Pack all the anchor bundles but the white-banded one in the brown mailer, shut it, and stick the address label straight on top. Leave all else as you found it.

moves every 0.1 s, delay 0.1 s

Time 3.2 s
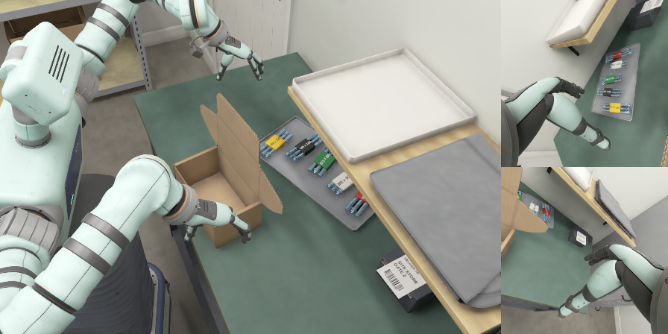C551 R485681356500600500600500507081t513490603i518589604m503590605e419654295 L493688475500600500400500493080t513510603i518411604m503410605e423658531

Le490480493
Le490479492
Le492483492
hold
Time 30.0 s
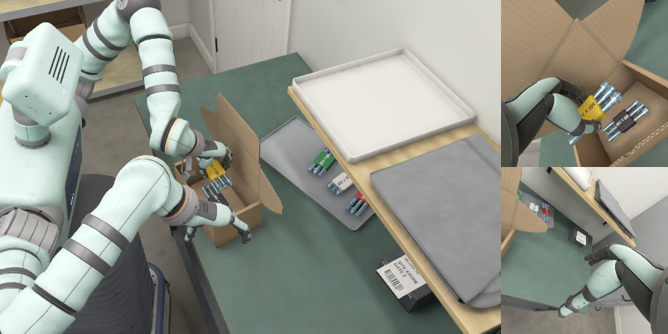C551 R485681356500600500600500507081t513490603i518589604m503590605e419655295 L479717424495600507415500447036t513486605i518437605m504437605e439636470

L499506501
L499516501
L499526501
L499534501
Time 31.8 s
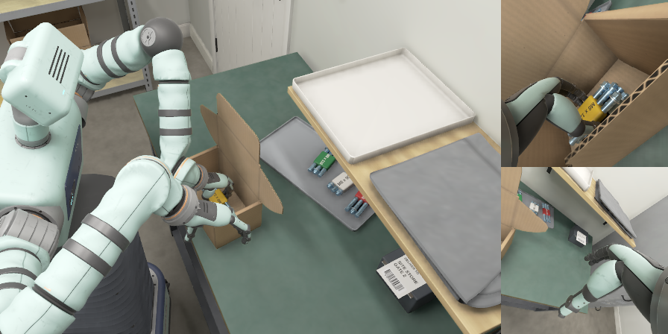C551 R485681356500600500600500507081t513490603i518589604m503590605e419655295 L479746424495600507415500447040t513488604i518436605m504435605e451651461

Lt500501500i500498500m500498500
Lt500506500i500494500m500494500
Li500494500
L499497501t500503500i500496500m500497500
L498489501i500499500
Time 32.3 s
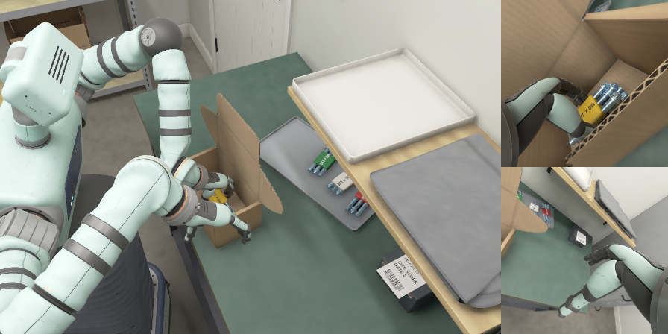C551 R485681356500600500600500507081t513490603i518589604m503590605e419655295 L479746424495600507415500447051t513493605i518430605m504430605e450651461

L498479500501500500500t500499500i500501500
L499466500t500499500e491485509
L499455501502500501500t500499500e487480513
L498449501
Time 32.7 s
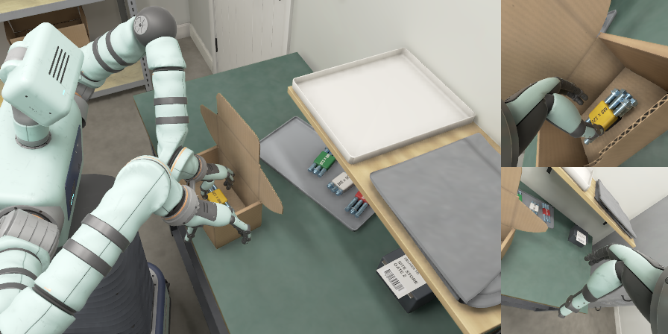C551 R485681356500600500600500507081t513490603i518589604m503590605e419654295 L479735424495599509415500447050t513492604i518430605m504430605e447645463

L495449503501501502500
L485455513500506503500
L475463523498510503500
L473468532497512503500
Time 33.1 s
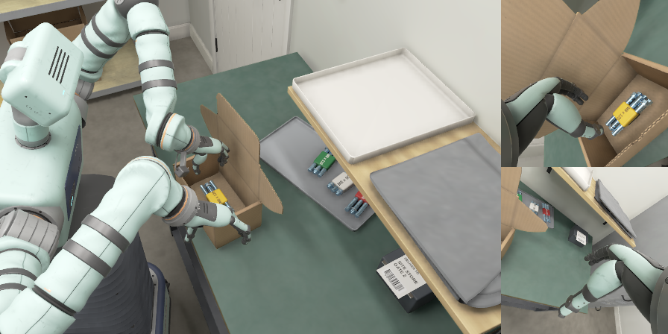C551 R485681355500600500600500507081t513490603i518589604m503590605e419654295 L474714427492599509412497453050t513492604i518430605m504430605e438634472

L475470538497514503500
L479472541497514503500e479507567
L485473543498513503500e482521569
L493474546498512502500e479528566
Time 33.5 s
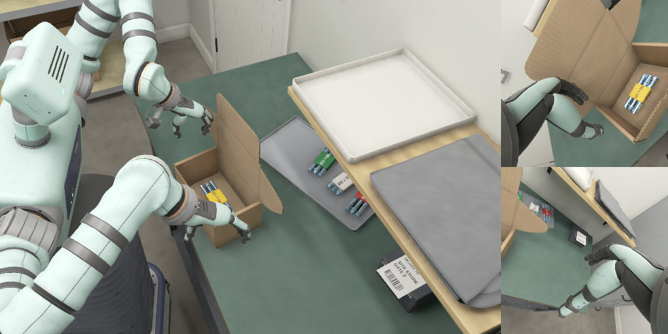C551 R485681356500600500600500507081t513490603i518589604m503590605e419654295 L464701443490599506404492472050t513492604i518430605m504430605e427632500

L500476548498512502500
L508479549498513501500
L517485546499512500500
L528493540499512499500
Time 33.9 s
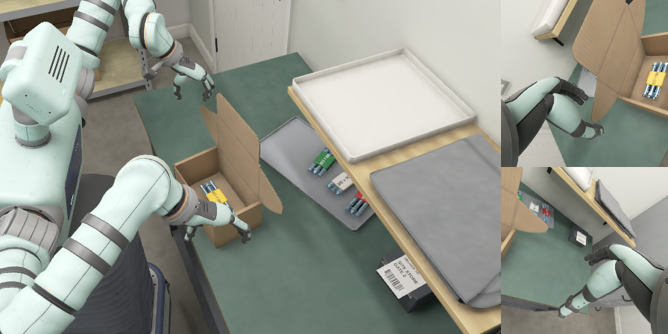C551 R485681356500600500600500507081t513490603i518589604m503590605e419655295 L465692464490599504401490492050t513492604i518430605m504430605e414645526

L537500532499513498500
L543509521500512498500
L546516512500511498500
L546521503500510497500
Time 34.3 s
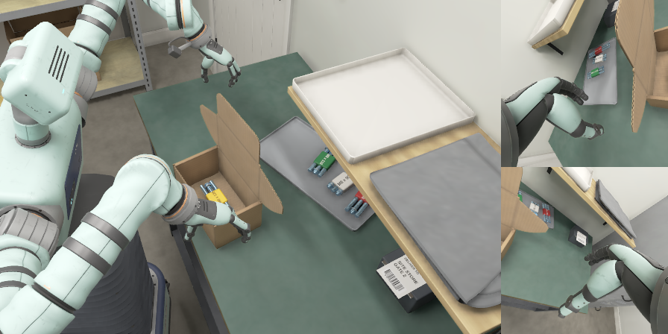C551 R485681356500600500600500507081t513490603i518589604m503590605e419655295 L482694477492600504401491511050t513492604i518430605m504430605e413656534

L545524497501509497500
L543526493501509497500e531508486
L542528490500509497500e532510484
L541530488501509497500
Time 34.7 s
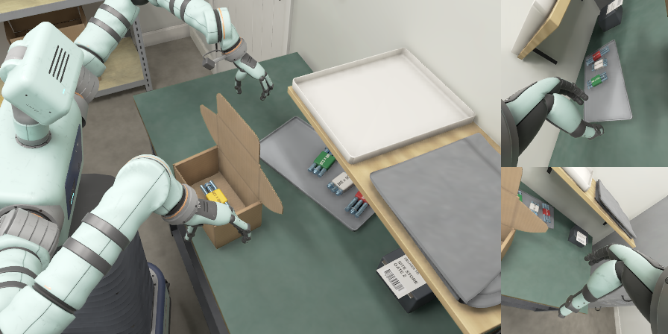C551 R485681356500600500600500507081t513490603i518589604m503590605e419654295 L500703477495600505403494523050t513492604i518430605m504430605e424660531

L540531486501509497500
L539531485501509498500
L538531484501509498500
L539531483501509497500
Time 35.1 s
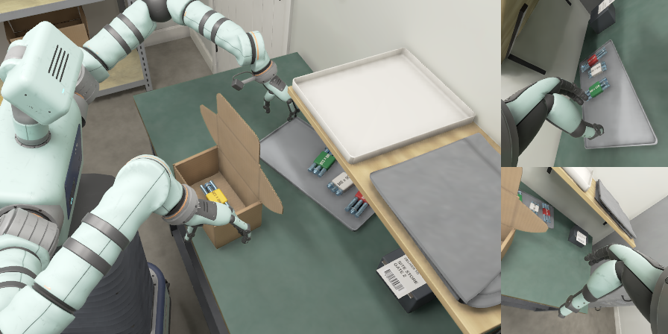C551 R485681356500600500600500507081t513490603i518589604m503590605e419654295 L521719472498600507407495538050t513492604i518430605m504430605e439667523

L539531483501509497500
L539530484501510496500
L538529485502510496500
L535526486502508496500
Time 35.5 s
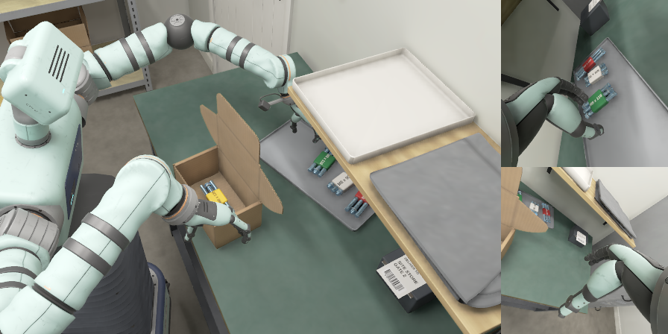C551 R485681356500600500600500507081t513490603i518589604m503590605e419654295 L540732467503600509414498551050t513492604i518430605m504430605e452680511

L530522488501506497500
L520515491500505498500
L510508493500503498500
L503503496
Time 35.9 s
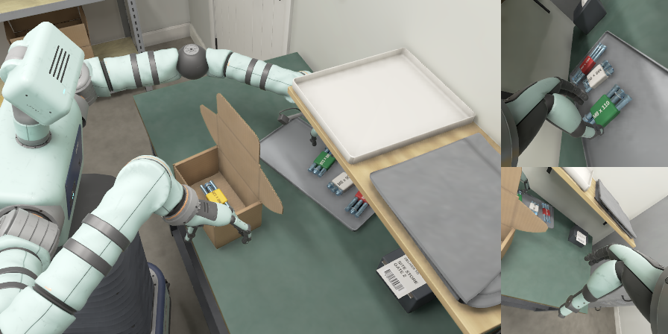C551 R485681356500600500600500507081t513490603i518589604m503590605e419654295 L552741463506599510419499558050t513492604i518430605m504430605e460692495

hold
hold
hold
hold
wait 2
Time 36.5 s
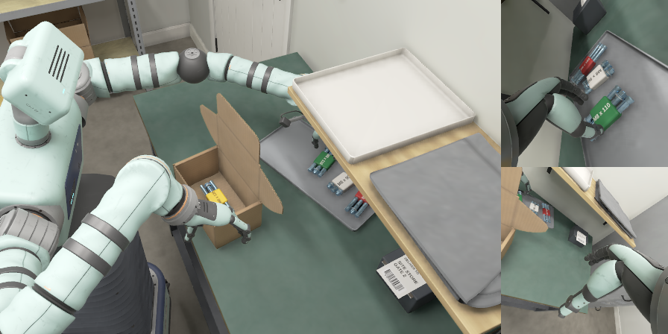C551 R485681356500600500600500507081t513490603i518589604m503590605e419654295 L553742462507599510419500558050t513492604i518430605m504430605e461693493

L497498499
hold
hold
hold
L497505500
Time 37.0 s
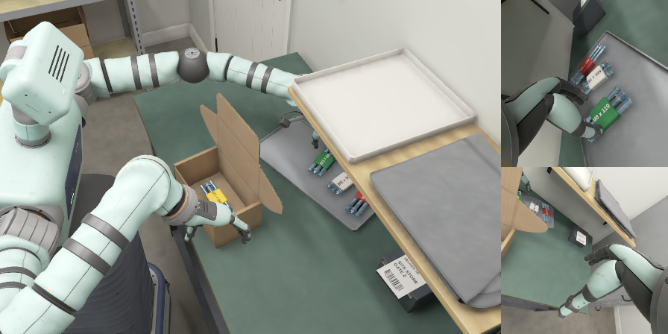C551 R485681356500600500600500507081t513490603i518589604m503590605e419654295 L553742462507599510419500558050t513492604i518430605m504430605e461693493

L496512499500501500500
L497515499
L498516500
L497512500
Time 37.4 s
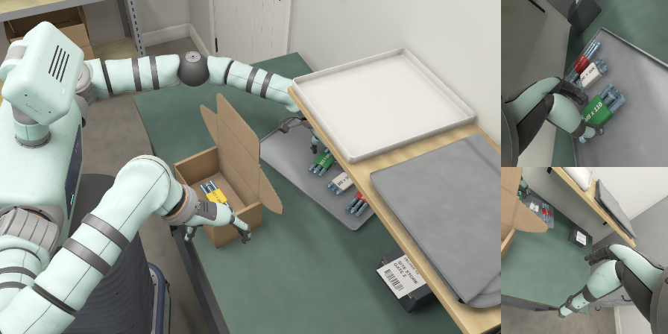C551 R485681356500600500600500507081t513490603i518589604m503590605e419654295 L552748462507599510419500559050t513492604i518430605m504430605e461696492

L497507500
hold
hold
hold
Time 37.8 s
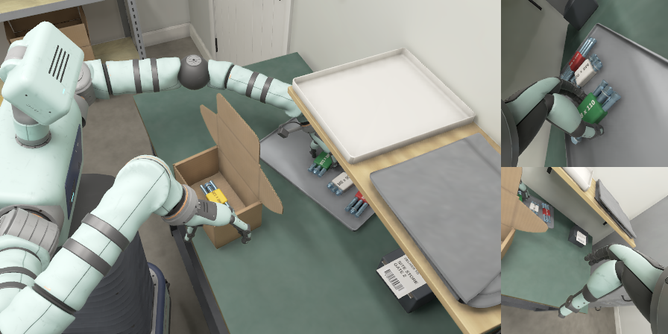C551 R485681356500600500600500507081t513490603i518589604m503590605e419654295 L552751461507599510419500559050t513492604i518430605m504430605e461698492

Lt500494500i500506500m500506500
Lt500489500i500511500m500511500
Lt500488500i500512500m500512500
Lt500494500i500503500m500501500
L498499501t501480496i500509498m500503498
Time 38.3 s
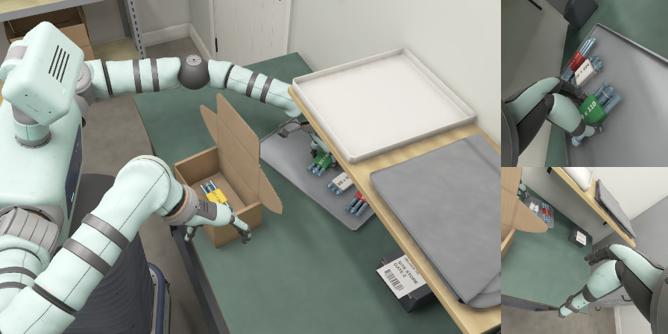C551 R485681356500600500600500507081t513490603i518589604m503590605e419654295 L552751461507599510419500559042t513490605i518435606m504435606e461698492

Lt503467491i499517496m500507497
Lt503465489i499520494m500510496
Lt503465489i499524494m500514497
hold
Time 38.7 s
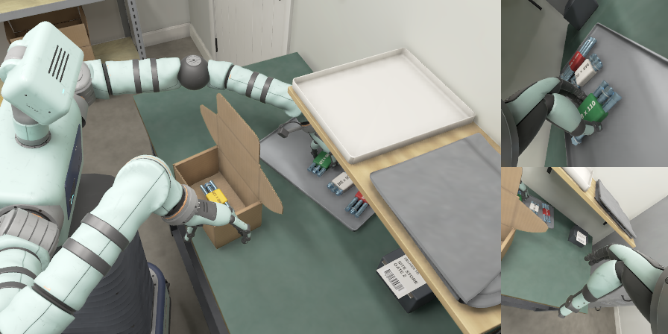C551 R485681356500600500600500507081t513490603i518589604m503590605e419654295 L552751462507599510419500559040t513487605i517434605m504434605e461698492

Lm500514497
hold
L498493501
L498483501e501489500
L491472502500499500500e498480511
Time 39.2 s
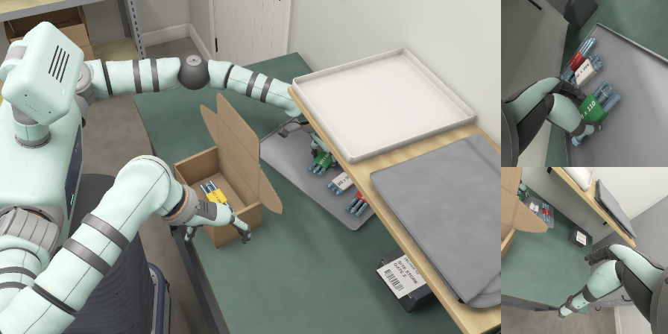C551 R485681356500600500600500507081t513490603i518589604m503590605e419654295 L552750462507599510419500559040t513487605i517435605m503434606e461698492

L480464505500496501500e492473526
L469460508499494501500e486467535
L460465512498492502500e480467538
L457466514498491503500
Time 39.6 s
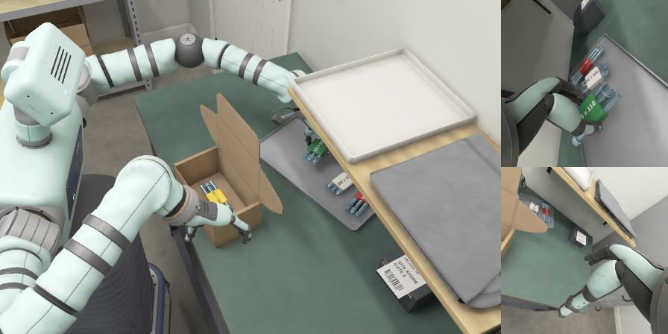C551 R485681356500600500600500507081t513490603i518589604m503590605e419655295 L545737463506599511416499555040t513487605i517435605m503434606e457685504

L457466515498490503500
L458467515498490503500
L458466515498491503500
L458465515499491503500
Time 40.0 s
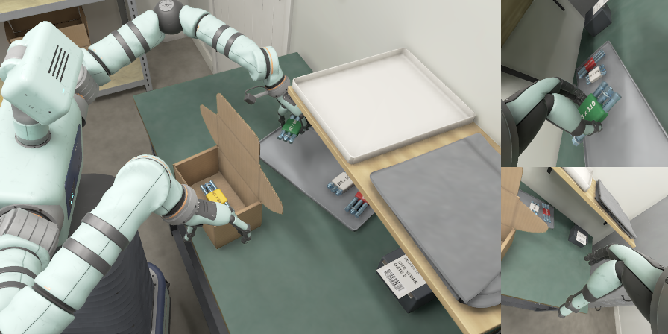C551 R485681356500600500600500507081t513490603i518589604m503590605e419654295 L526723469502600508409498542040t513487605i517435605m503434606e444671519

L458465514499490503500
L458465513499490502500
L457466512499491502500t501465488m501513496
L456467510499491503500e469484513
